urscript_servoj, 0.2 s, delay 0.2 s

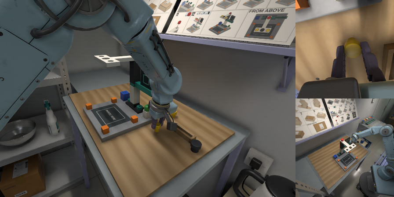R joints 51 38 20 99 -17 51 -95, 500 -291 50, 11 13 -98, 76 -65 0, 26. Torso joints 466. Camera 43 -358 392, 87 19 -44, 24 -97 5
servoj([0.8904, 0.6560, 0.3545, 1.7334, -0.2927, 0.8937, -1.6644])
rq_move(164)
set_torso([0.466])

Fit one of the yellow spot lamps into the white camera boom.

servoj([0.8992, 0.5648, 0.3670, 1.6755, -0.3118, 1.0612, -1.7007])
rq_move(255)
